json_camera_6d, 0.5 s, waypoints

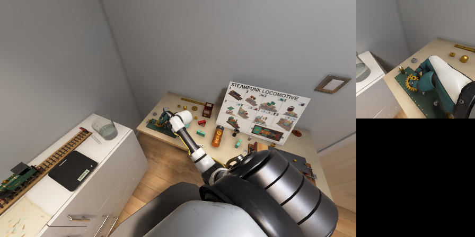R -119 15 800, -68 52 52, -6 -75 66, 3, tips 16 34 125, 16 59 126, 6 45 63, -10 43 56, -22 42 51. Base. Head -34 48. Camera 677, 0 -67 -75
{"arm": {"position": [-0.119, 0.015, 0.800], "rotation": [-0.728, -0.422, -0.539, -0.059, -0.746, 0.664], "gripper": 0.003, "thumb": [0.016, 0.034, 0.125], "index": [0.016, 0.059, 0.126], "middle": [0.006, 0.045, 0.063], "ring": [-0.010, 0.043, 0.056], "little": [-0.022, 0.042, 0.051]}, "base": [0.000, 0.000, 0.000], "head": [-0.601, 0.837]}

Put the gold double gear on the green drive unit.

{"arm": {"position": [-0.119, 0.024, 0.809], "rotation": [-0.729, -0.423, -0.539, -0.058, -0.746, 0.664], "gripper": 0.000, "thumb": [0.018, 0.046, 0.121], "index": [0.017, 0.049, 0.123], "middle": [0.006, 0.046, 0.063], "ring": [-0.010, 0.044, 0.055], "little": [-0.022, 0.042, 0.051]}, "base": [0.000, 0.000, 0.000], "head": [-0.601, 0.837]}
